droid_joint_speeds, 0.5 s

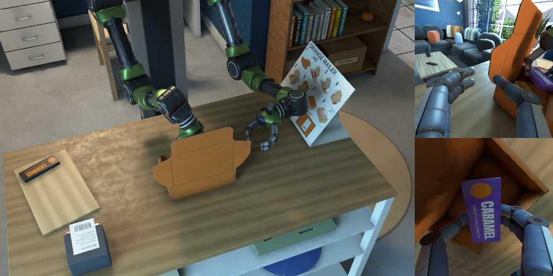R joints -11 33 91 20 -88 154, 666 -71 108, 0 0 -100, -73 -68 0, 51, tips 0 -33 145, 12 34 146, -12 34 146. L joints 13 28 75 85 -100 17, 725 143 153, 70 -69 -16, -70 -71 0, 31, tips 0 24 145, 12 -24 146, -12 -24 147. Torso joints 527. Base. Camera 1705 -360 1241, -68 22 -70, 33 94 -2

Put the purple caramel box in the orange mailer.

[-0.01, 0.00, -0.01, 0.00, 0.00, 0.00, 0.71, 0.000, 0.000, 0.000, 0.000, 0.000, 0.000, 0.000, 0.000, 0.000, 0.00, 0.00, 0.00, 0.00, 0.00, 0.00, 0.76, 0.000, 0.000, 0.000, 0.000, 0.000, 0.000, 0.000, 0.000, 0.000, 0.000, 0.000, 0.000, 0.000]
